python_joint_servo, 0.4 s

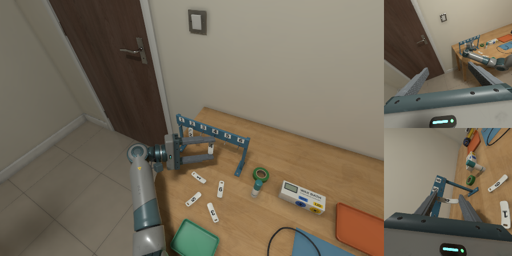R joints 21 12 10 83 -77 -96 -29, 513 -653 151, -26 -96 -11, -19 17 -97, 69. L joints 71 42 -40 126 -95 68 7, 566 52 500, 37 -80 -48, -92 -38 -10, 128. Torso joints 722. Camera 146 -430 692, 65 -27 -71, -44 -90 -5
right.servo_j([0.374, 0.214, 0.168, 1.448, -1.338, -1.669, -0.502])
right.gripper.move(0.069)
left.servo_j([1.245, 0.739, -0.705, 2.195, -1.652, 1.184, 0.129])
left.gripper.move(0.128)
torso.move(0.722)

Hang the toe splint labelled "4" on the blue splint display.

right.servo_j([0.391, 0.225, 0.174, 1.412, -1.330, -1.654, -0.488])
right.gripper.move(0.064)
